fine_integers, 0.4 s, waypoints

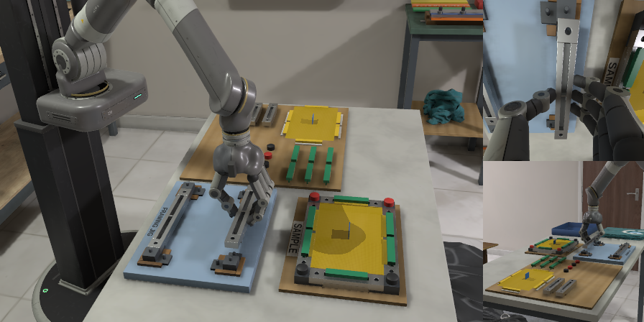R 665 -171 79, 5 -2 -100, 96 28 4, 25, tips 0 -24 175, 30 24 177, 0 23 177, -30 23 177. Camera 1164 -1023 782, -43 75 -50, 88 48 -5
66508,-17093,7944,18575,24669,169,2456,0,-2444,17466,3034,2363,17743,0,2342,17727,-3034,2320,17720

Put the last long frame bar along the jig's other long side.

66503,-17082,7645,18542,24634,173,950,0,-852,16813,3034,1263,17443,0,1442,17527,-3034,1446,17471
